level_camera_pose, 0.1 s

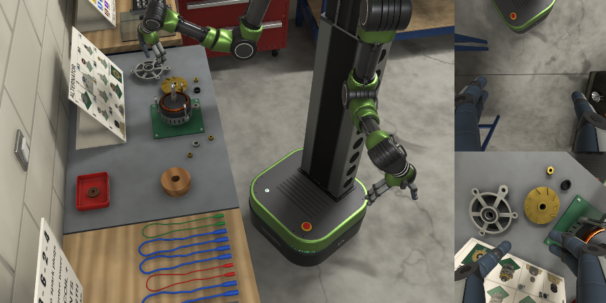R -327 1273 1586, 4 100 -4, 72 -6 -70, 58, tips 0 -39 145, 12 36 147, -12 36 146. L 493 1339 939, 0 100 0, 100 0 6, 126, tips 0 75 145, 12 -74 147, -12 -74 147. Base. Camera 1439, -2 76 65, 100 3 0
R418818647504600496572494430058t500500500i500500500m500500500 L623835485500600500600500506126t500500500i500500500m500500500 B500500500

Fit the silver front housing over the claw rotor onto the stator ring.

R412827660503600497567496426058t500500499m500501500
